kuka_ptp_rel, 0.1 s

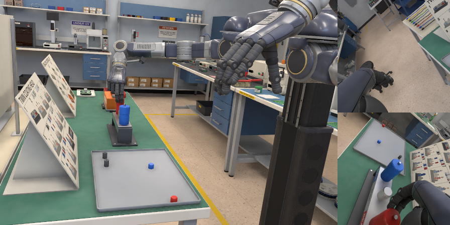R joints 68 83 -89 48 121 -90 -96, 478 -461 1004, 0 0 -100, 25 97 0, 28, tips 14 24 124, 24 67 125, 6 67 125, -10 40 61, -21 40 55. L joints 94 88 -46 112 94 -96 18, 361 380 1226, 0 0 -100, -100 0 0, 96, tips 15 12 123, 21 -106 124, 4 -106 125, -13 -107 122, -28 -104 102. Torso joints 645. Base. Camera 663 867 1314, -29 -92 -26, -96 28 8

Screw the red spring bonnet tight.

R: PTP_REL {A1 4.19, A2 0.16, A3 -1.18, A4 6.82, A5 -1.82, A6 8.20, A7 11.44}
R: GRIP(12.6)
R: SET_ring({ring_x 0.1, ring_y 0.5, ring_z -1.5})
L: PTP_REL {A1 -0.02, A2 -0.05, A3 -0.08, A4 0.01, A5 -0.08, A6 0.05, A7 -0.01}
